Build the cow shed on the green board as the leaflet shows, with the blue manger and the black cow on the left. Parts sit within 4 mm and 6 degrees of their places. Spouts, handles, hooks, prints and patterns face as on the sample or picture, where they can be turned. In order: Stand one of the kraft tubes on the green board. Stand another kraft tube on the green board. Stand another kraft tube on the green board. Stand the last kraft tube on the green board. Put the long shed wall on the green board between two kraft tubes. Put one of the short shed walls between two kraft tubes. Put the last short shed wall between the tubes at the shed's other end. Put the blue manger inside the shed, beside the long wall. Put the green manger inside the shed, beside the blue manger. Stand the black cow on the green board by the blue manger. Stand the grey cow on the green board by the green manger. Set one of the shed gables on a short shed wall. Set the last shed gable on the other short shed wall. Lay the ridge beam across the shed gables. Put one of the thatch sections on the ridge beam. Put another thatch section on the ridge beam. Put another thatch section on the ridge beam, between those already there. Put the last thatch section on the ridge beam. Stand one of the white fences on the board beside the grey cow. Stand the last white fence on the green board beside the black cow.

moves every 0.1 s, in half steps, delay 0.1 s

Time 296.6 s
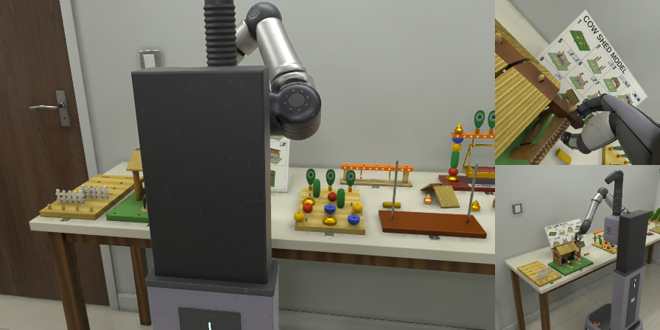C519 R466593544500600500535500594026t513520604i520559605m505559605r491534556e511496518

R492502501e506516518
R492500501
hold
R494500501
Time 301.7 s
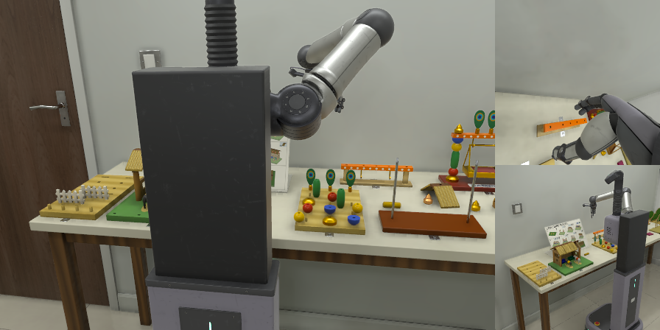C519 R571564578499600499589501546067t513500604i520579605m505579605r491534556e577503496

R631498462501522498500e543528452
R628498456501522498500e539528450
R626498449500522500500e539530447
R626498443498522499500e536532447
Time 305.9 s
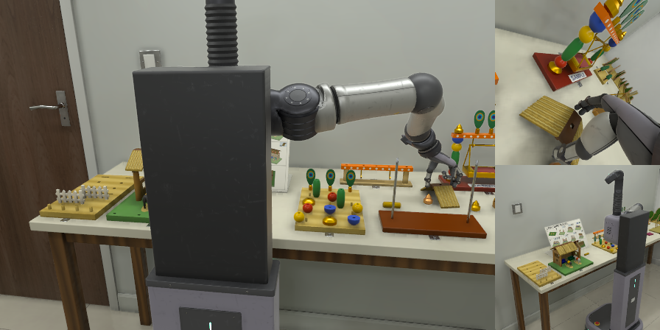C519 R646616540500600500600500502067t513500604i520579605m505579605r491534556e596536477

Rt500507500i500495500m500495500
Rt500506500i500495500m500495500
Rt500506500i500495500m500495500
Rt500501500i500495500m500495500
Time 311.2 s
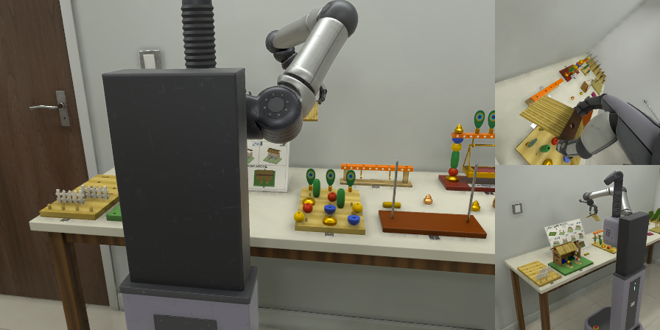C519 R542553561500600501598500482052t512508604i520572605m505572605r491535549e548496496

B467549499
B465553498
B463556498
B461557498
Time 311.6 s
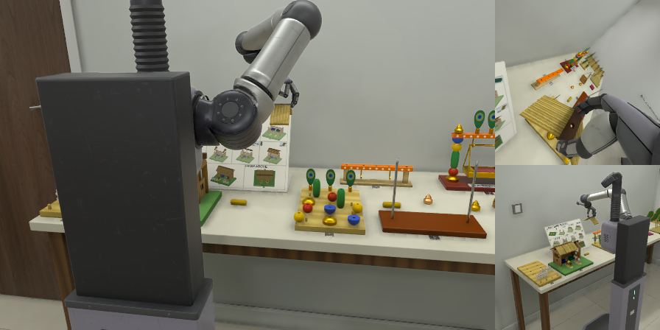C519 R518553550500600501598500481052t512508604i520572605m505572605r491535549e523496485

B460558498
B460559498
B461558499
B463556499
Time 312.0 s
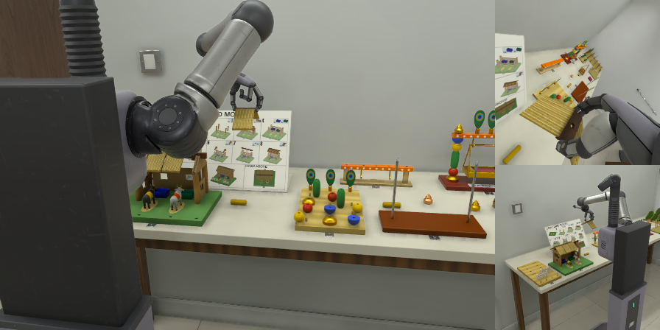C519 R491553538500600501598500481052t512508604i520572605m505572605r491535549e496496473

B465553498
B467549498
B470544499
Rt502507500m499496499 B474538499
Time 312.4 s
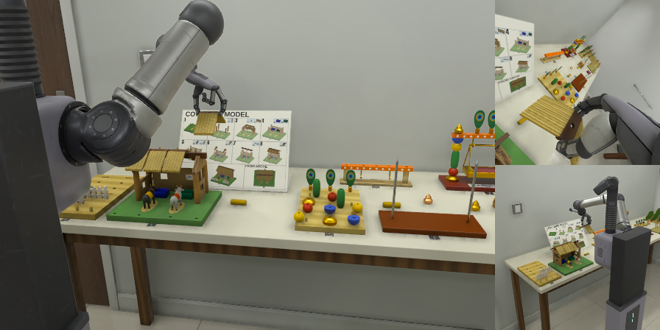C519 R467553527500600501598500481052t512508604i520572605m505572605r491535549e473496463

B478532499
B482525499
B487518500
B493511500
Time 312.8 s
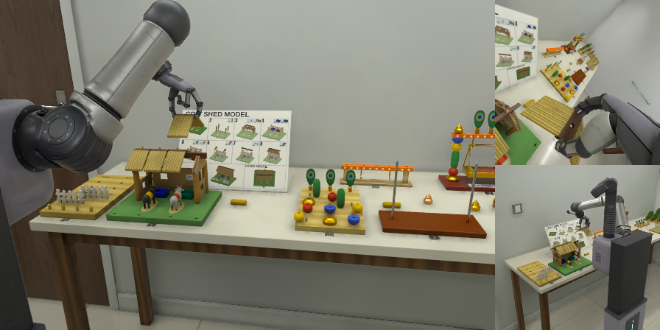C519 R455552521500600501598500480052t514508604i520572605m505572605r491535549e460496457

hold
Rt499508500m500497500
hold
hold
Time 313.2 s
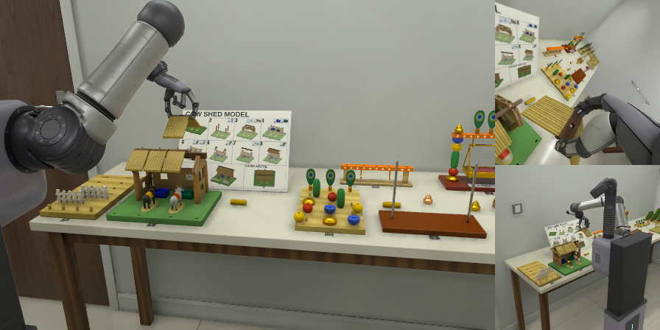C519 R455553522500600501598500480052t513508605i520572605m505572605r491535549e459496457

hold
hold
hold
hold
R501516516
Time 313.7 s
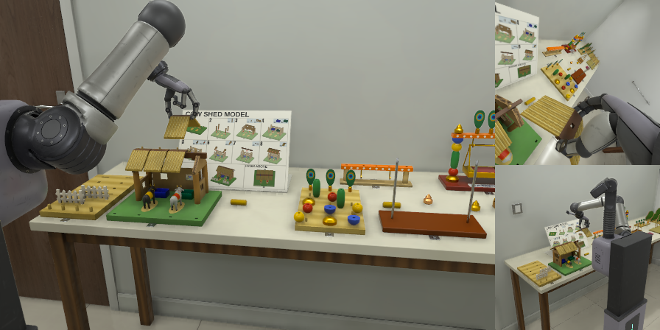C519 R454553521500600501598500480052t513508605i520572605m505572605r491535549e459496457

R504534534
R507558559
R511576577
R512586585e473560577
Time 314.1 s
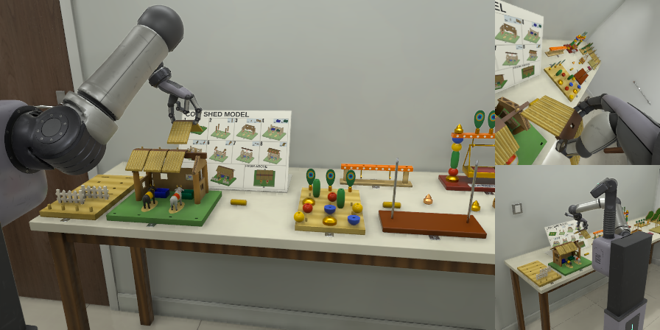C519 R456561529500600500598500480052t513508605i520572605m505572605r491535549e456500464

R512588585e471568576
R511578574e474566566
R507566559
R504552541500498500500
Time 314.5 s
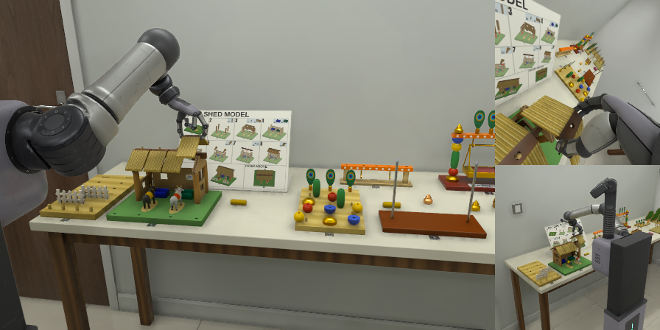C519 R458575543500600500598500480052t513508605i520572605m505572605r491535549e451511476

R502542527
R501528516
Rt499507499m501497500
hold
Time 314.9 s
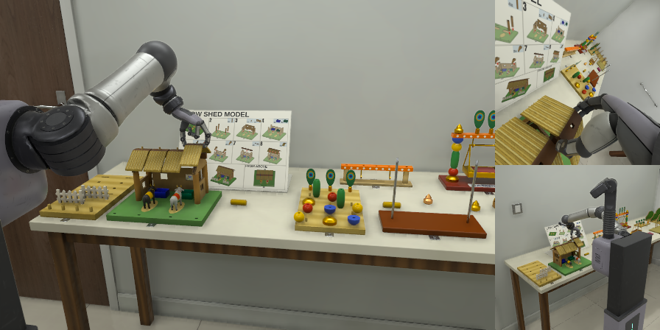C519 R459581546500600500598500481052t513508605i520572605m505572605r491535549e449515479

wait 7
Rt501507500
R500498497
hold
hold
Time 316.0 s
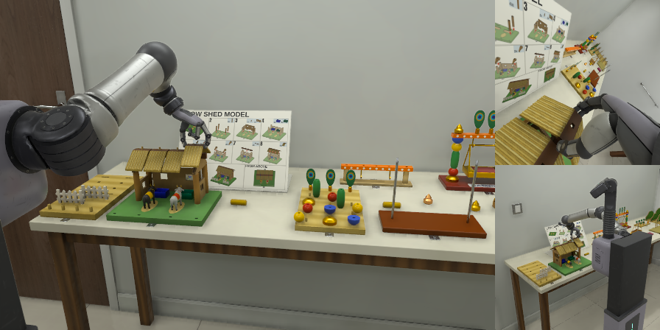C519 R459581546500600500598500481052t512508604i520572605m506573605r491535549e450515479

hold
hold
R497498498500504500500
R496502499500506500500
R496504499t502507500m499496500
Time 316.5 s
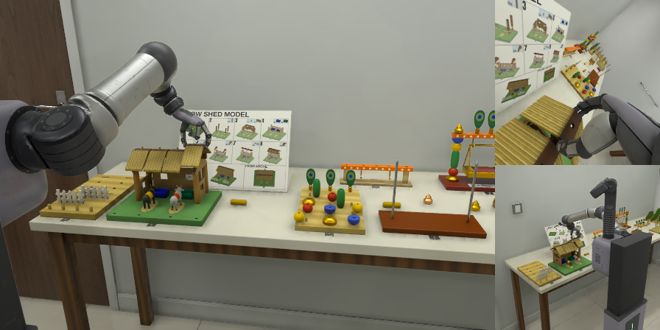C519 R459581546500600500598500479052t512508604i520572605m506573605r491535549e449515479

R497508500
R498508499
R498508499
hold
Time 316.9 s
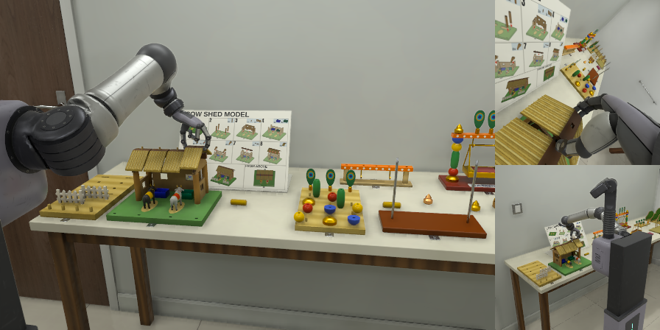C519 R459582546500600500598500478052t514508604i520572605m505572606r491535549e449516480

R498502499
hold
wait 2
R497500498497496500500
R497500498497492500500t499508499
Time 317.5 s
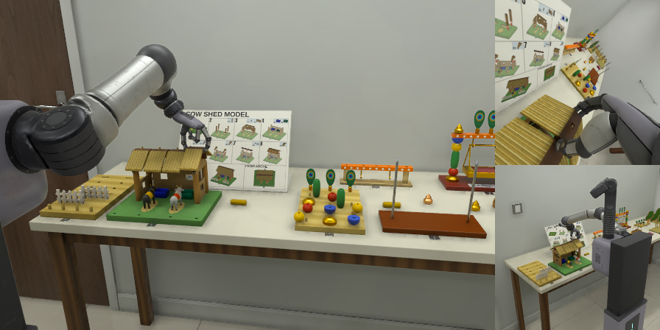C519 R459583546500600500598500478052t514508604i520572605m505572606r491535549e449516480

hold
R498500499
hold
R498500499
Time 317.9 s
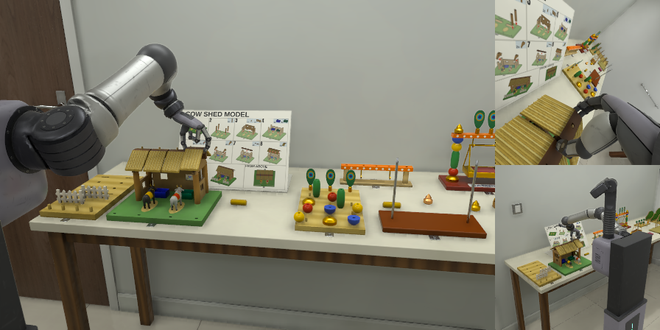C519 R459583546499600499598500482051t513508604i520572605m505572606r491535549e449516480

hold
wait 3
Rt500504500i500498500m500498500
Rt500500501i500499500m500499500
Rt500498500i500502500m500502500
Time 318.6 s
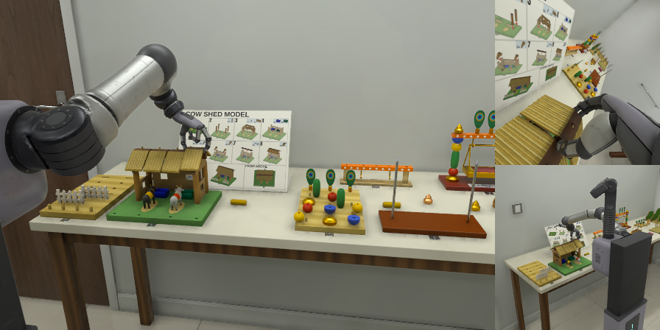C519 R459583546499600499598500482052t513507604i520572605m505572606r491535549e449516480

Rt500497500i500503500m500503500
Rt500497500i500504500m500504500
Rt500497500i500502500m500502500
hold
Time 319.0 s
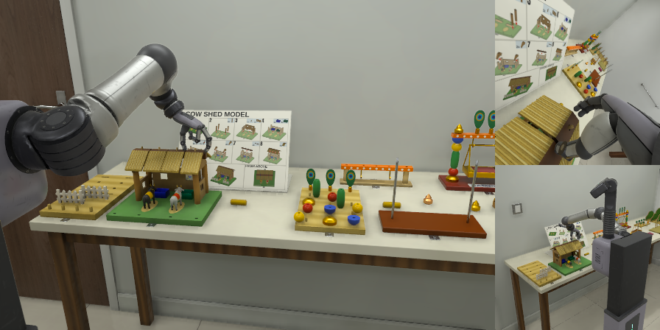C519 R459583546499600499598500482059t513504604i520576605m505576606r491535549e449516480

Rt500498500
hold
hold
hold
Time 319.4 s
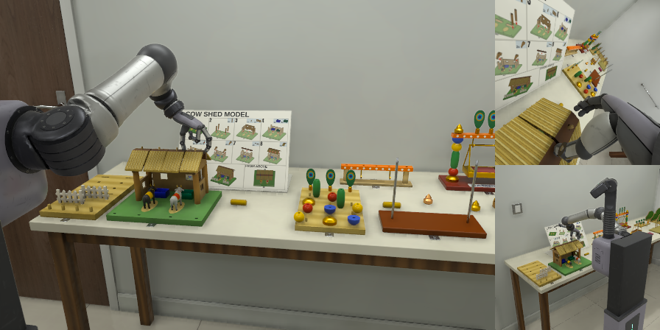C519 R459583546499600499598500482060t513503604i520576605m505576606r491535549e449516480

Rt500499499
hold
hold
hold
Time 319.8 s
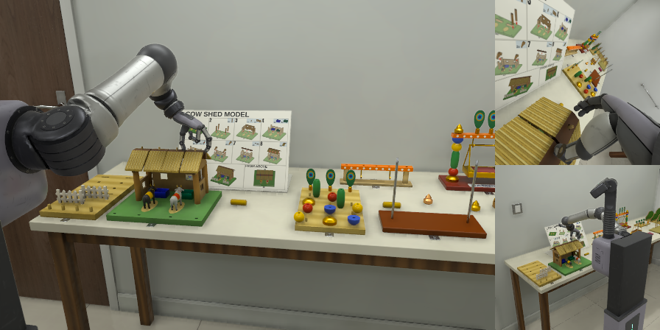C519 R459583546499600498598500482061t513502603i520576605m505576606r491535549e449516480

hold
Rt500500501
hold
Rt501501500
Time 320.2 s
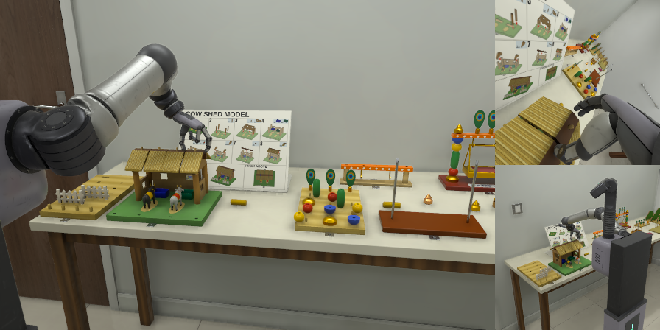C519 R459583546499600499598500482061t513503604i520576605m505576606r491535549e449516480

hold
R498490499
R498468499
R488444499500496500500t500509501i500493500m500494499r500499506
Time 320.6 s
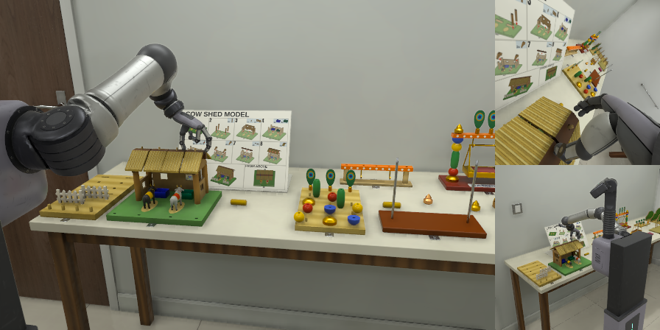C519 R459582546499600498598500482060t513503603i520576605m505576606r491535549e449516480

R468432498500484500500t499514501i500488500m500488499e497466485
R444436500500472500500i500488500m500488500r500499505e492464484
R426456501500462500500t500510500i500488500m500488500e491468485
R415476502500456500500t500509500i500489500m500489500e486472489
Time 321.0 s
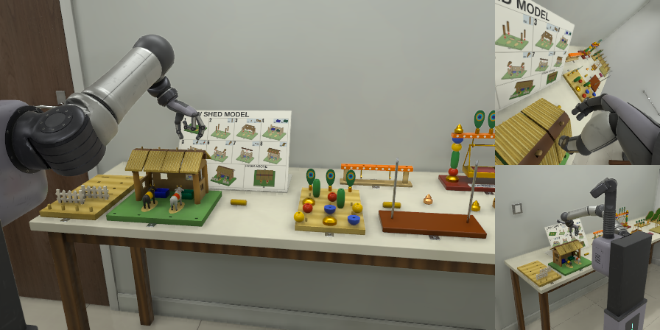C519 R452572546499600498600500494034t513517604i520563605m505563605r492534555e448510477

R408492501500452500500t500501500i500499500m500499500e485478493
R408500501500452500500i500498500m500499500e482482496
R406502503500452500500t500503500i500497500m500497500e481484498
R406502503500452500500t500504499i500496499m500497499e482488501
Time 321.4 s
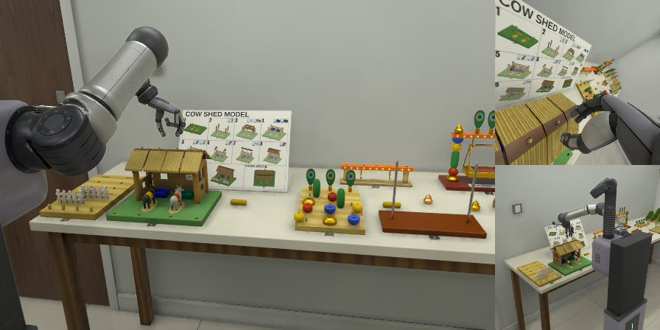C519 R437571547500600498598500522026t513519605i520558605m505558605r492534555e445507476

R406504503502452501500t500501500i500498500m500498500
R408504501502452501500t500502500i500499500m500499500
R408504501502452501500t500505499i500497499m500497499r500500499
R409504503500452500500t500501500i500499500m501500500r500500501
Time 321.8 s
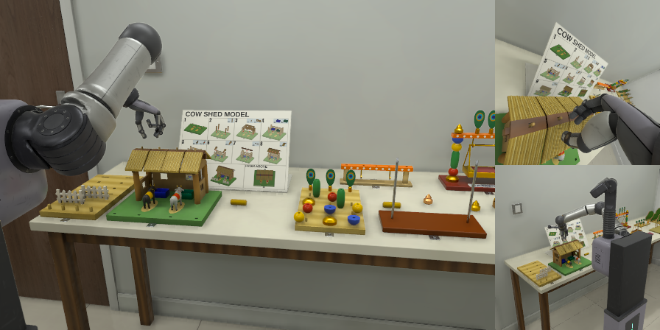C519 R422572548500600499588500548019t513523604i520554605m505555605r492534555e441505477

R408504501500452500500t500503500i500498500m500498500r500500499e479500507
R408504501500452500500t500499501i500501501m500500501r500500501
R409504503502452501500t500502500i500499500m500499500
R409504503502452501500t500499500i500501500
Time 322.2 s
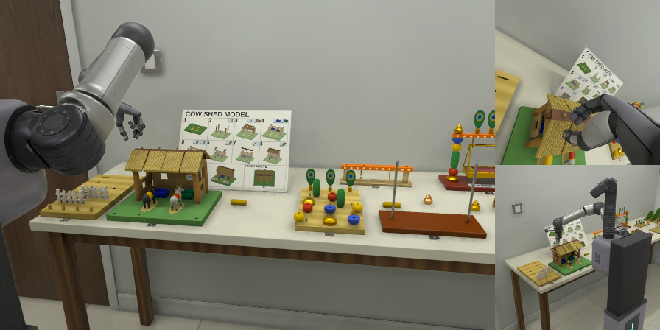C519 R406573548501600499571500570017t513524604i520554605m505554605r492534555e437505478

R408504501502452501500
R408506501500452500500t500499500e477512513
R409510503500452500500m500501500
R409518503502452501500
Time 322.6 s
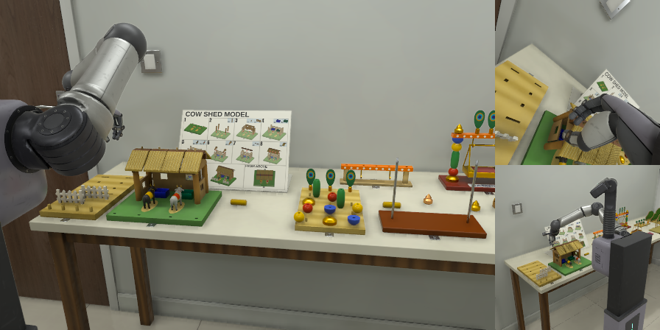C519 R391574549501600499549500587018t513524604i520554605m505554605r492534556e433506480

R409534503502452501500
R418558502502456501500
R436590501500466500500e469548529
R459614501500478500500e475560532
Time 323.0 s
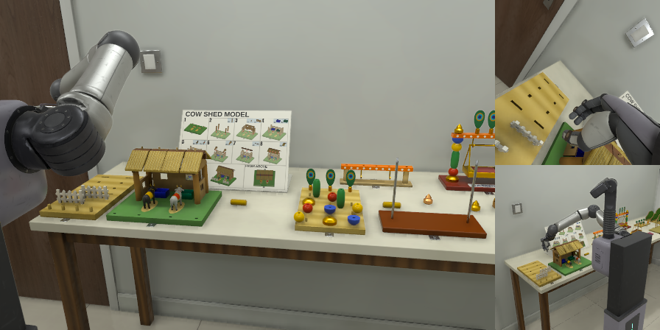C519 R377583550501600500525500597018t513524604i520554605m505555605r492534556e428511484

R477624500500488500500e478566531
R490616500
R497592498502498501500
R500564497
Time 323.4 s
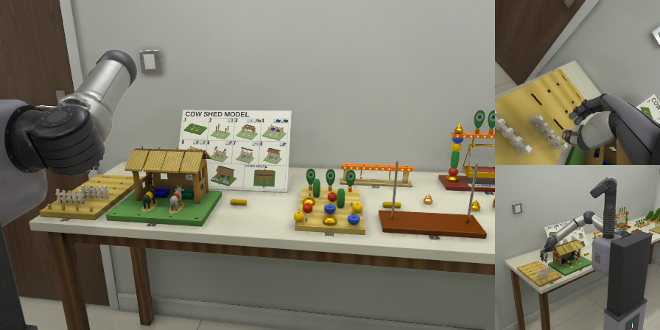C519 R375602550501600500520500598018t513524604i520554605m505555605r492534556e424521488

R500534497
hold
hold
hold
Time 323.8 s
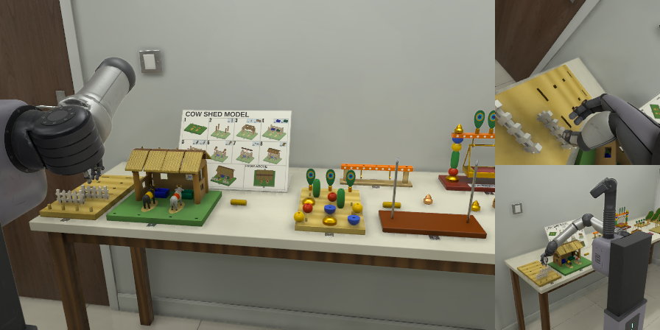C519 R375607550500600500520500598018t513524604i520554605m505555605r492534556e423523489

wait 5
R501500498
hold
hold
hold
R501520498
R501540498
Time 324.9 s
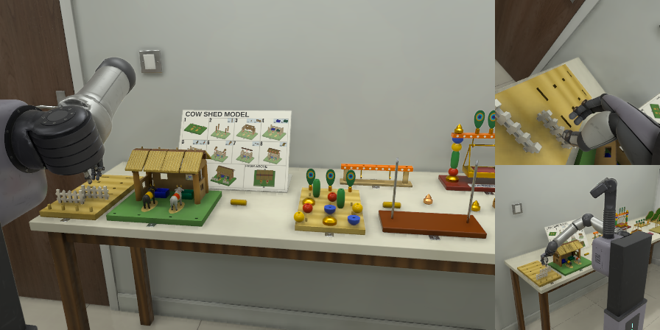C519 R375608550500600500520500598018t513524604i520554605m505555605r492534556e423524489

R501550498
R498544499499500502500
R500528497
hold
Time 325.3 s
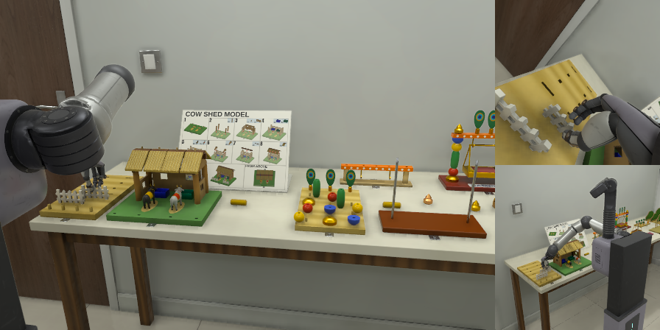C519 R375615550500600500520500598018t513524604i520554605m505555605r492534556e422528490

hold
Rt500504500i500496500m500496500
Rt500505500i500495500
R498498499i500495500m500495500
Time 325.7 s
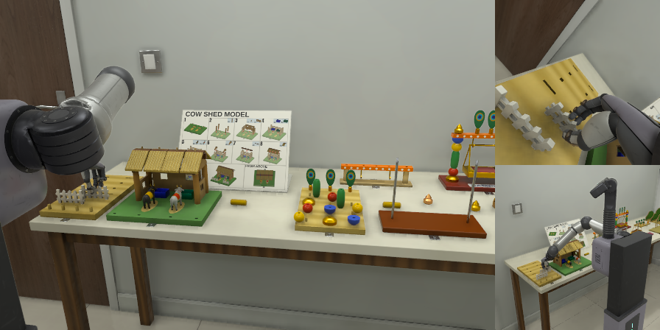C519 R375616550500600500520500598013t513527604i520552605m505552605r492534556e422528490

Rt500504500i500495500m500495500
Rt500504500i500495500m500495500
Rt500504500i500495500m500495500
Rt500504500i500494500m500495500
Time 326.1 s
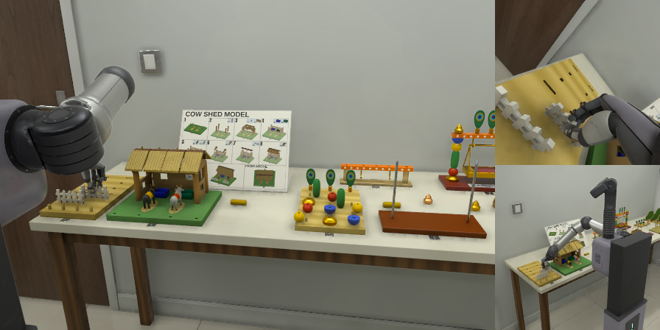C519 R375616550500600500520500598004t513530605i520547606m505547605r492534556e422528490

Rt500499500i500499500m500495500
Rt500504499i499497499m500499499r500500499
Rt501506498i499497498r500500498
Ri499499499r500500497
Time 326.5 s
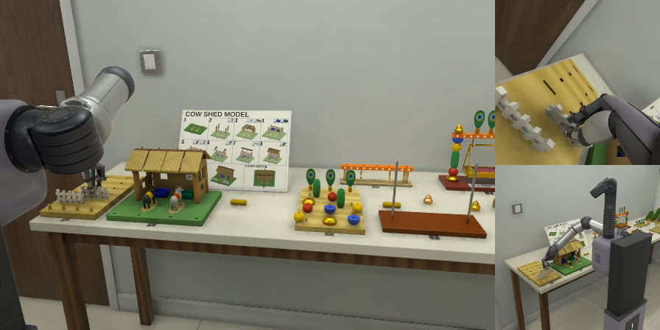C519 R375616550500600500520500598002t512529605i520543606m505545605r492534555e422528490

Ri500500499
Rt501506498i500500499r500500498
hold
hold
R498482499i500500499r500501498
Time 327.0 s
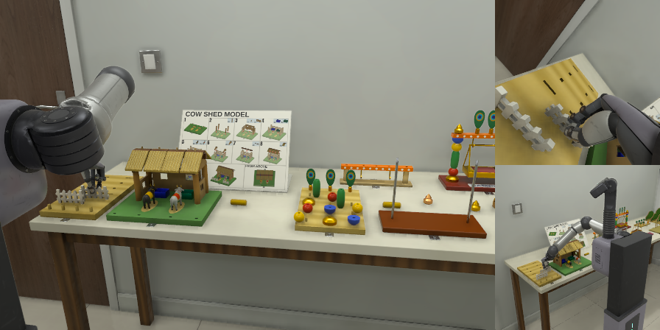C519 R375616550500600500520500598002t512530605i520544606m505545605r492534552e422528490

R498462499e511482496
R498434499e519464489
R501412498e521454486
R501388498
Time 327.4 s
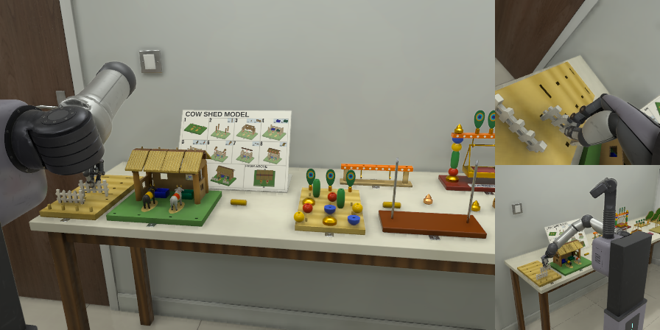C519 R375607550500600500520500598002t512530604i520544606m505546605r492535550e424524489

R506372495
R524372486
R547384473e562430457
R579416458e585442452
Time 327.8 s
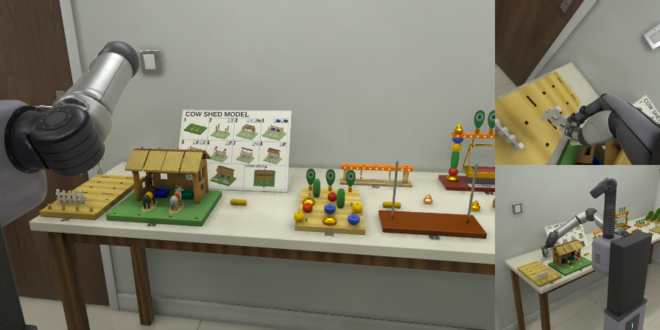C519 R379587548500600500520500598002t512530604i520544606m505546605r492535550e430511483

R603452446e601454445
R616484439e607468441
R622504435e608480437
R623512434e606490433
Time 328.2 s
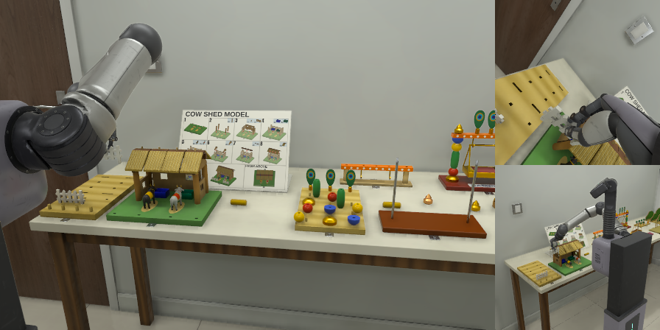C519 R397581539500600500520500598002t512530604i520544606m505546605r492535550e447505474

R623514434e605500427
R623516434e604508419
R622516435e602516412
R622516435e596524403
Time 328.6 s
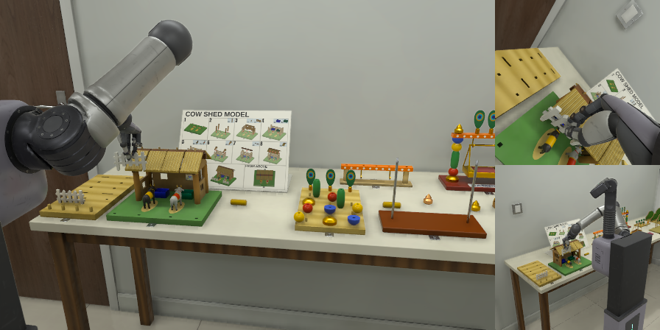C519 R418584528499600500520500598002t512530604i520544606m505546605r492535550e465505461

R622516435e594534393
R622518435e588548384
R619526435t503505499i500500499
R607548441
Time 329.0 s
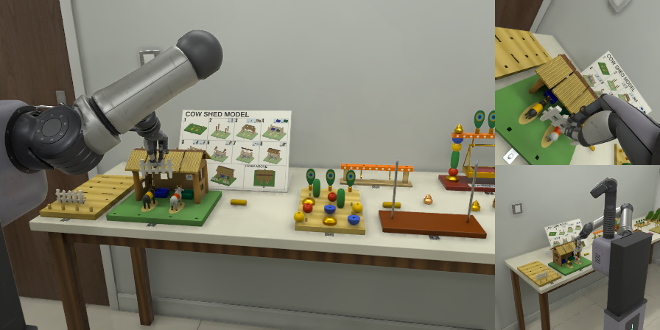C519 R439587517499600500520500598002t512530604i520544606m505546605r492535550e480513442

R589570451
R559594467
R529606482
R511598493
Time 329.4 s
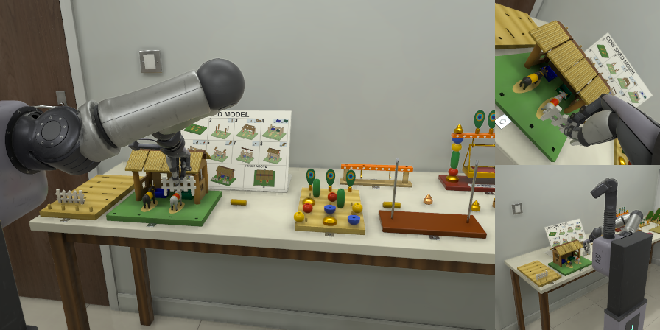C519 R451601511499600500520500598002t513530605i520544606m505546605r492535550e487524433

R501576498
R498544499
hold
hold
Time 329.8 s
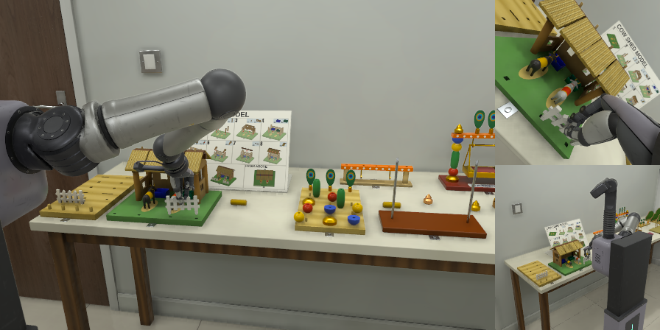C519 R452611510500600500520501598002t513530605i520544606m505546605r492535550e487527437

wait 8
R499500502
hold
hold
R497498500
R497498500
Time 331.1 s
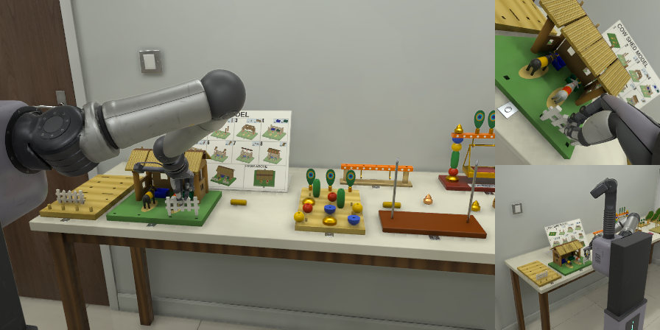C519 R451611511500600500520500598002t513530605i520544606m505546605r492535550e487527437

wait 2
R497502500503506500500
R499504502504512501500
R497504500504516501500
R499504502504516501500
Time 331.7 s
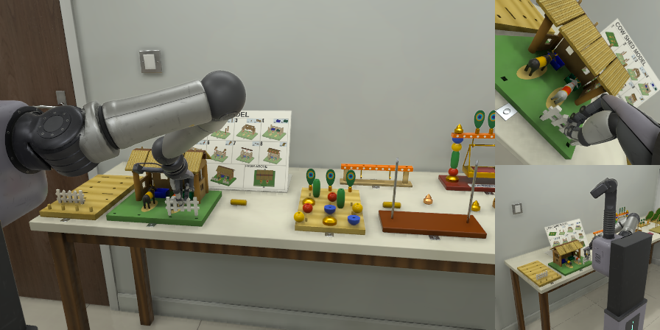C519 R451612511499600501525499597002t513530605i520544606m505546605r492535550e487528438

hold
R498500499
R498498499500502500500
hold
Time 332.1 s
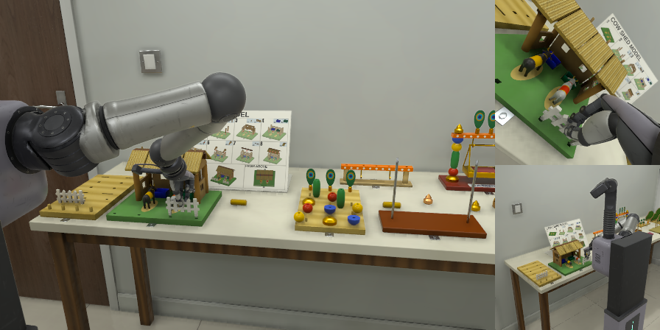C519 R452612511499600503530498595002t513530605i520544606m505546605r492535550e487529438

hold
R497500500
hold
Rt501506498i499500499
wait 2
R498502499
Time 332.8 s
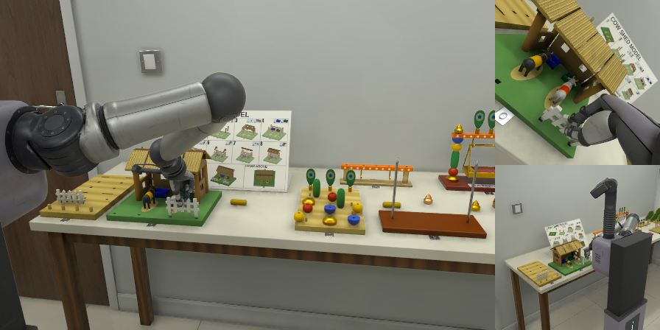C519 R451612511499600502530498595002t512530604i519544606m505546605r492535550e487529438

R498506499499500502500
R498510499
R498510499
hold
